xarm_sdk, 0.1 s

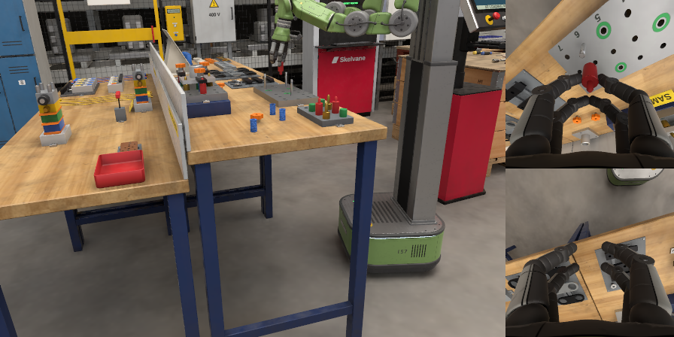R 510 -407 1070, 0 0 -100, 0 100 0, 36, tips 18 -26 146, 18 26 147, -18 26 147, -18 -26 147. L 560 -8 1015, 19 -6 -98, 33 94 1, 18, tips 18 17 146, 18 -17 146, -18 -6 142, -18 5 142. Base. Camera 666 1796 1225, 1 -93 -37, -100 0 -4
right.set_servo_cartesian([510.4, -407.2, 1070.3, -180.0, -0.1, 180.0])
right.set_gripper_position(240)
right.move_thumb(18.4, -26.0, 146.5)
right.move_index(18.4, 25.6, 146.7)
right.move_middle(-18.4, 25.6, 146.7)
right.move_ring(-18.4, -25.6, 146.7)
left.set_servo_cartesian([560.0, -8.5, 1015.1, 179.4, 11.7, 160.8])
left.set_gripper_position(120)
left.move_thumb(18.4, 16.8, 146.1)
left.move_index(18.4, -17.0, 146.3)
left.move_middle(-18.4, -6.1, 142.0)
left.move_ring(-18.4, 5.2, 142.1)
base.move(0.0, 0.0, 0.0)

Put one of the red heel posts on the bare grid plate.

right.set_servo_cartesian([510.4, -407.5, 1070.2, -180.0, -0.1, 180.0])
right.set_gripper_position(239)
right.move_thumb(18.4, -25.9, 147.0)
right.move_index(18.4, 25.9, 146.7)
right.move_middle(-18.4, 25.9, 146.7)
right.move_ring(-18.4, -25.9, 146.8)
left.set_servo_cartesian([552.5, -51.4, 1002.7, 179.9, 12.0, 158.6])
left.set_gripper_position(20)
left.move_thumb(18.4, 1.1, 139.7)
left.move_index(18.4, 5.8, 136.7)
left.move_middle(-18.4, 4.1, 136.6)
left.move_ring(-18.4, -4.0, 136.6)
base.move(0.1, 0.0, 0.0)
